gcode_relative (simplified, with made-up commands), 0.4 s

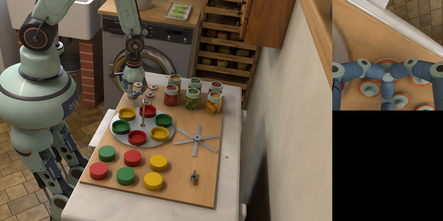R 326 87 36, 0 0 -100, 0 100 0, 10, tips 0 -13 132, 12 6 132, -12 6 132. Base. Camera 632 -1138 885, -11 80 -59, 98 18 8

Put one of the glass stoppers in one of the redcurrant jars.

G91 G1 X65.9 Y26.6 Z54.6 A0.0 B0.0 C0.0 S0.0
M100 (index) -0.7 1.0 0.4
